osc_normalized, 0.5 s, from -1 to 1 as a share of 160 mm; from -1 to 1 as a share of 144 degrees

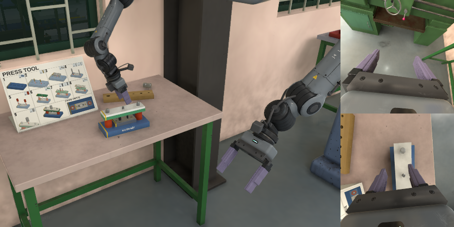R 277 -391 142, -36 7 -93, 19 98 0, 58. L 529 378 260, 73 -13 -67, -18 -98 0, 94. Base. Camera 1185 748 854, -64 -60 -48, -69 73 1

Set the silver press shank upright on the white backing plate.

[-0.596, -0.382, -0.046, -0.006, 0.053, 0.226, -0.12, 0.000, 0.000, 0.000, 0.000, 0.000, 0.000, -1.00, 0.000, 0.000, 0.000]
